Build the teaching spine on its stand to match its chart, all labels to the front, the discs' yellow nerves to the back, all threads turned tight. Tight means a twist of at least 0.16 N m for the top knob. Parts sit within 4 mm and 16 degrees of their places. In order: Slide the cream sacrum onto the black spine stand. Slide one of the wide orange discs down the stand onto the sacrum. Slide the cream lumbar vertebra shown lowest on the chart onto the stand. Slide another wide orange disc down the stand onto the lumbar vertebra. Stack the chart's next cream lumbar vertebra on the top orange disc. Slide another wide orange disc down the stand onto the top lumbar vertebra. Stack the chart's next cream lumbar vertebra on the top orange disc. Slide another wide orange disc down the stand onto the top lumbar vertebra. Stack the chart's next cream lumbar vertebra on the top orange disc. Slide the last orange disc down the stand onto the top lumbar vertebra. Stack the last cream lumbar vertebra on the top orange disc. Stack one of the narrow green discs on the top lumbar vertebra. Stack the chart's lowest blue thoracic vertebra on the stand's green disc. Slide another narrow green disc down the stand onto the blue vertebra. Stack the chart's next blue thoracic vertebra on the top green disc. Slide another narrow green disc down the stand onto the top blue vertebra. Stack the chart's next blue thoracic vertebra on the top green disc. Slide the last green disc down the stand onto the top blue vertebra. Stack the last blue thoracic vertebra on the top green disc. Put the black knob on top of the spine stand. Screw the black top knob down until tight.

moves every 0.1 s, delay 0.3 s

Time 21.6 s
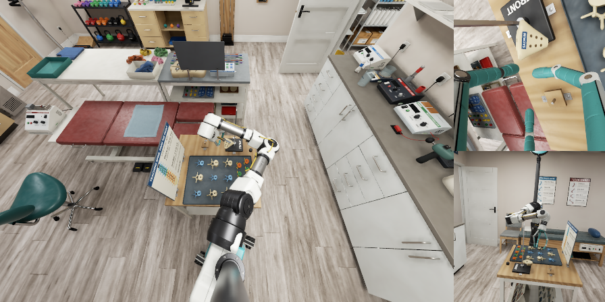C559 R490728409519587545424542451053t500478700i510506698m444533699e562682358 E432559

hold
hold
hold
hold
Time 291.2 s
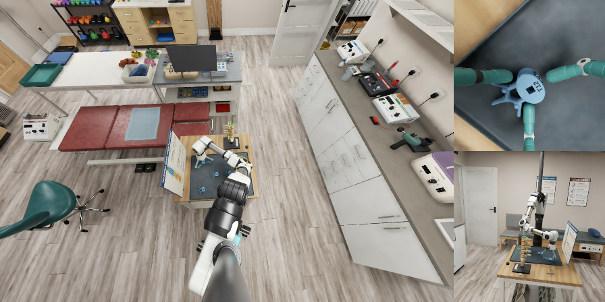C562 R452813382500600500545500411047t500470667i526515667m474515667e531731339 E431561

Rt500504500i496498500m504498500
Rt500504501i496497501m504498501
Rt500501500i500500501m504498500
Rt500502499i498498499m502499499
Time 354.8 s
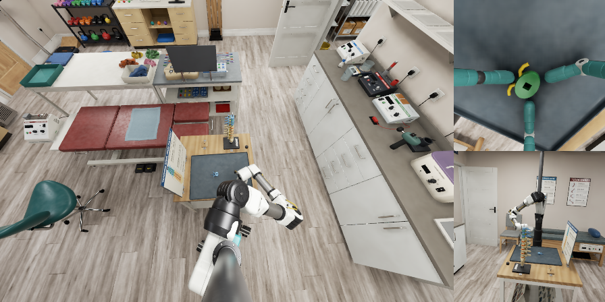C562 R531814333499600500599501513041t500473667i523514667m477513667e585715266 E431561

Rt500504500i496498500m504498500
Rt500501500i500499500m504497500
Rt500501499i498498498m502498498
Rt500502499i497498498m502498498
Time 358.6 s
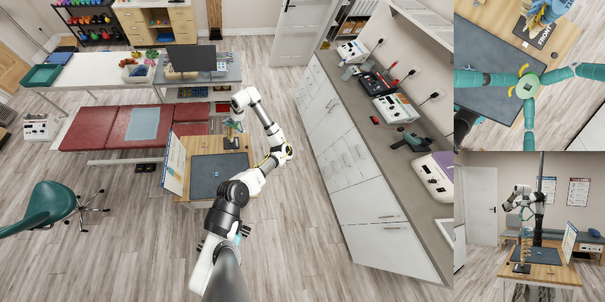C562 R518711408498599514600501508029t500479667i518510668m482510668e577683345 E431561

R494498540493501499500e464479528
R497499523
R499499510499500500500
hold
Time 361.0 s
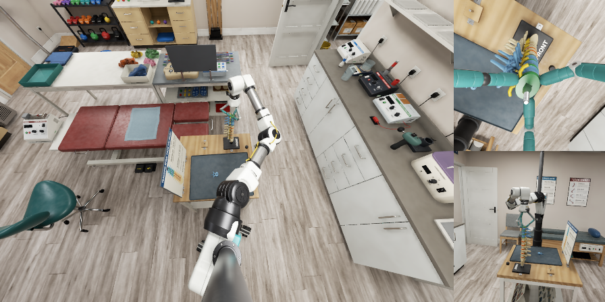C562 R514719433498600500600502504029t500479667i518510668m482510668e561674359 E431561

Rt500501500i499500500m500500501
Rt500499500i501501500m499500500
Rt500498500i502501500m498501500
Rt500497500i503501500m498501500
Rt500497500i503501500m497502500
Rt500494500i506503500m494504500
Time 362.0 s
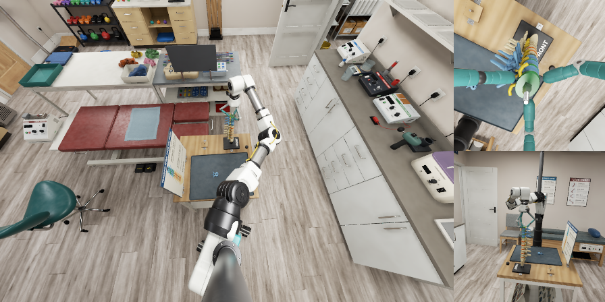C562 R514719432498600500600502504042t500472667i524513668m476514668e561674359 E431561

R501487497
R505482490
R511482480
R520489467502500500500
R528496455505500500500
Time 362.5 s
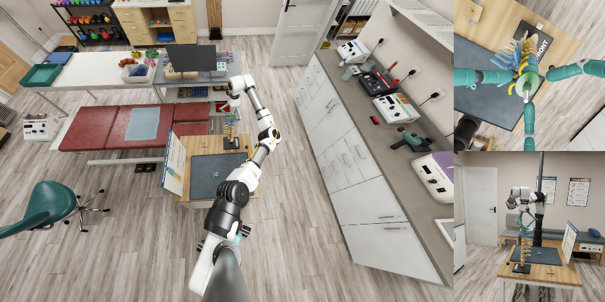C562 R514718432498600500600502504047t500470667i526515668m474515668e561674359 E431561

R531505446509501500500
R530514439512503500500
R519525440511506501500
R502537446507510501500
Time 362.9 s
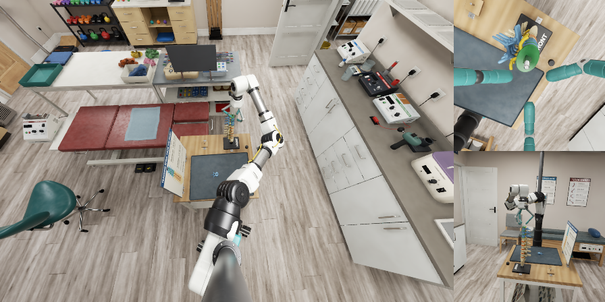C562 R519714424497600503600502504047t500470667i526515668m474515668e567679354 E431561

R486545454502514501500
R474551460498517501500
R469553464497518501500
R467554465496518501500e500514488
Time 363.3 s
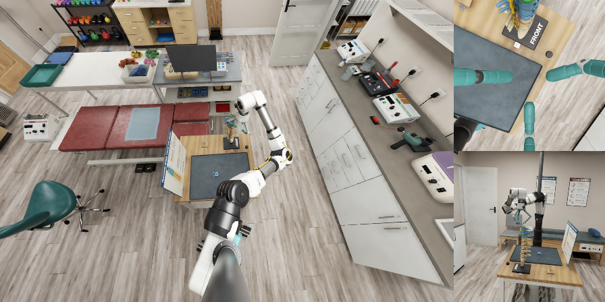C562 R526721408497599516600503499047t500470667i526515668m474515668e579692337 E431561

R467554465496518502500e500511490
R467554465496518502500
R468553465497518502500
R467553465497519502500
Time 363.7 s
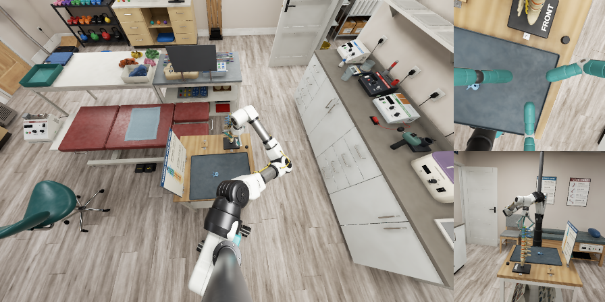C562 R518738395500599514598503479047t500470667i526515668m474515668e580701330 E431561

R468553465497519502500
R467553465497518502500e487523492
R468553465496518501500e489517496
R468553465496518501500e487519496
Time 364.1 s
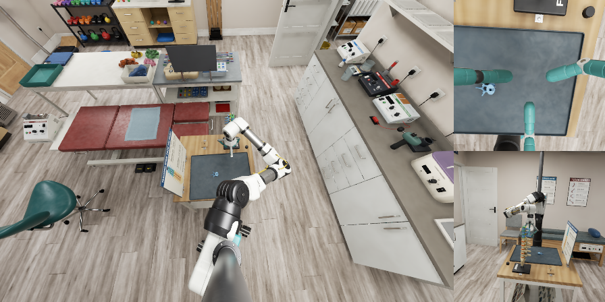C562 R508756384501599510591503460047t500470667i526515668m474515668e579706327 E431561

R468553465496518502500
R468554465497519502500
R468552466497518502500
R469550467497517501500
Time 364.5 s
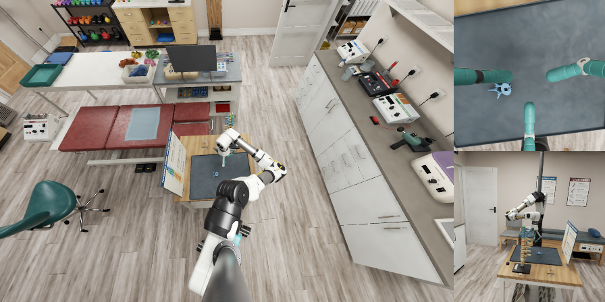C562 R498774373502600506581502441047t500470667i526515668m474515668e574713325 E431561

R472544470497515501500e477531480
R478537475498513501500
R484526482499509501500
hold
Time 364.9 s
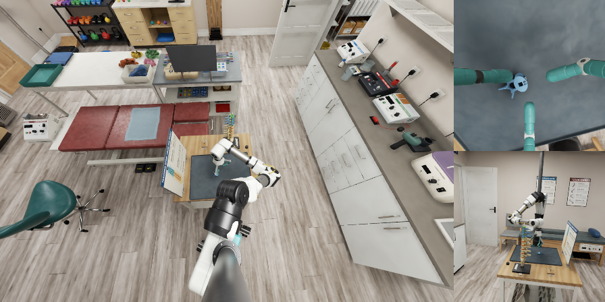C562 R488791362501600502567501426047t500470667i526515668m474515668e568723320 E431561

hold
hold
R500499499
hold
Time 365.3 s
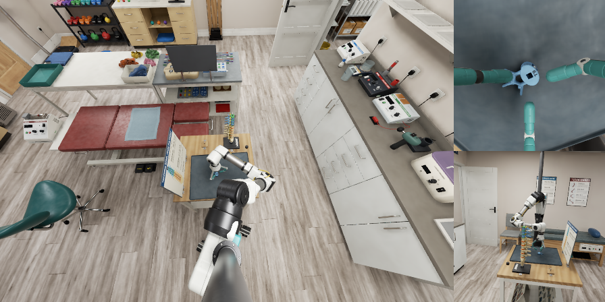C562 R482802355501600500558500419047t500470667i526515668m474515668e563730315 E431561

R500500499
R500507499500501500500
R500515499500502500500
R499521498
R499523498500502500500
R500521498
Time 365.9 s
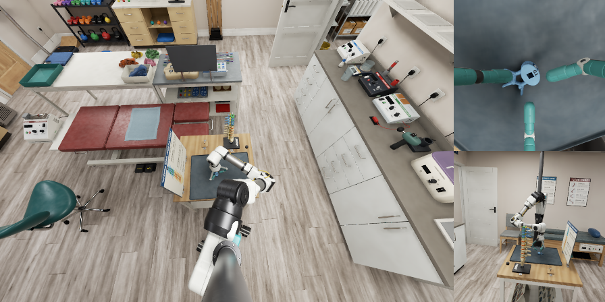C562 R482802355500600500558500418047t500470667i526515668m474515668e563730315 E431561

R500518499
R500511499
hold
R500501499
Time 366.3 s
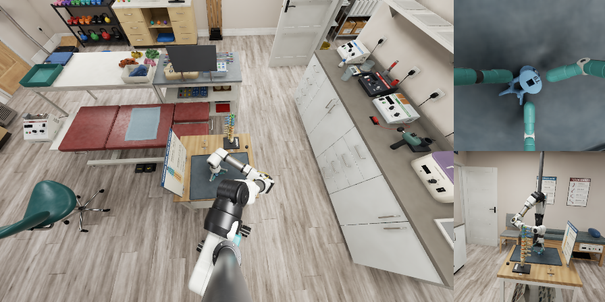C562 R482810355500600500556500417047t500470667i526515668m474515668e561732313 E431561

hold
hold
hold
Rt500502501i497499500m502499500
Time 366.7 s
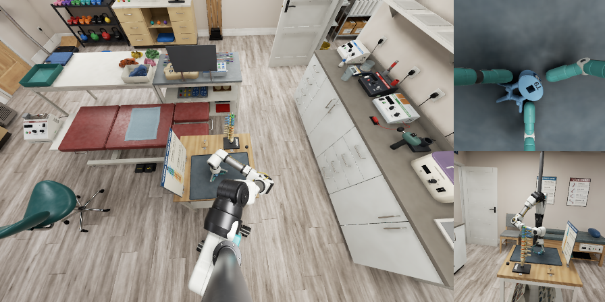C562 R482813355500600500556500417047t500470667i526515668m474515668e561732313 E431561

Rt500505501i495497500m504498500
Rt500505500m504497500
Rt500506500i496497500m505497500
Rt500506500i495497500m505497500
Rt500505500m505497500
Rt500506500i495498500m505497500
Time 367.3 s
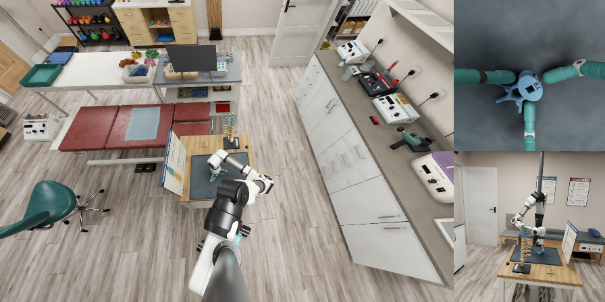C562 R482813355500600500556500417038t500475668i522512668m478513668e561732313 E431561

Rt500502498i498499498m502499498
Rt500505496i494497496m506497496
Rt500508495i491494494m509495494
R500497499t500508496i490494495m510494495
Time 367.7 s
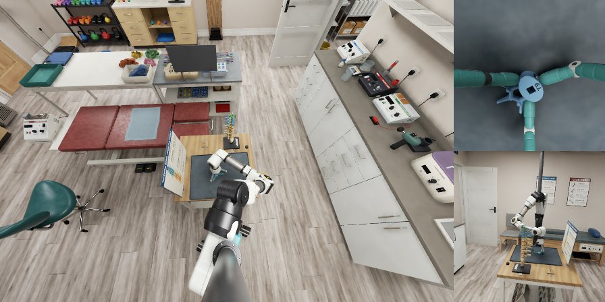C562 R482813355500600500556500417028t500480668i518510668m482510668e561732313 E431561

R500489499
R500478500i491494496e502497503
R501463503t500504498i494496497m506496497e505494507
R503450507501500500500e510483519
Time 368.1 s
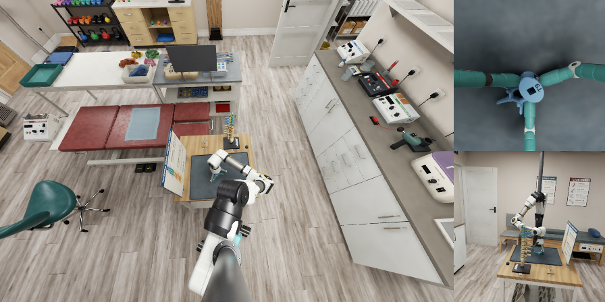C562 R482813355500600500556500417026t500481667i517510667m483510667e561732313 E431561

R507441514e516472531
R511437521502500500500t500505498
R514437527502500500500e518464536
R515437531503500500500e518461535
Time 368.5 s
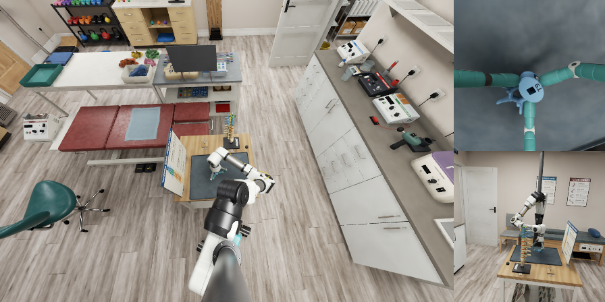C562 R483803356500600500556500417027t500481667i517510667m483510667e563730315 E431561

R516437532503500500500e516460533
R517437533503500500500e516455533
R517438533503500500500e513459528
R516437533503500500500
